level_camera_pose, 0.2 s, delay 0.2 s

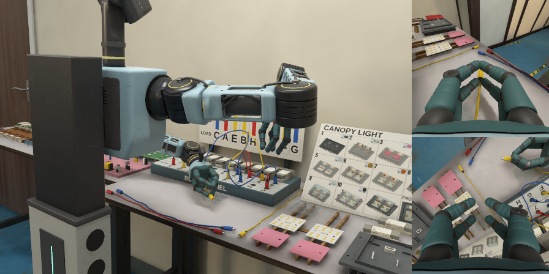R 206 270 1103, -20 98 -7, -34 0 94, 15, tips 19 -16 131, 19 16 131, -19 17 131, -19 -16 131. L 28 435 1173, 33 31 -89, -94 1 -34, 0, tips 19 3 131, 19 -6 133, -19 -8 132, -19 8 132. Base. Camera 504, 1 22 98, 100 -3 0
R552568526480598493466500594015t500500500i500500500m500500500r500500500 L507609543533531411406501466000t500500500i500500500m500500500r500500500 B500500500

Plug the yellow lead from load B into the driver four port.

Rr500499500 L507588566507567426400501492000t500474483i500540469m500537472r500463472
